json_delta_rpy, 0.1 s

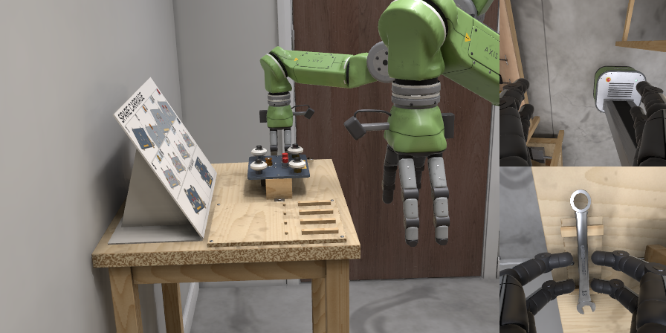R 532 -477 840, 0 0 -100, 5 100 0, 19, tips 18 -18 130, 18 17 131, -18 17 131, -18 -17 130. L 385 363 1009, 0 0 -100, 0 -100 0, 126, tips 18 74 147, 18 -74 147, -18 -74 147, -18 74 147. Base. Camera 584 1164 1336, 2 -95 -30, -100 -1 -5

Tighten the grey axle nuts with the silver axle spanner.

{}
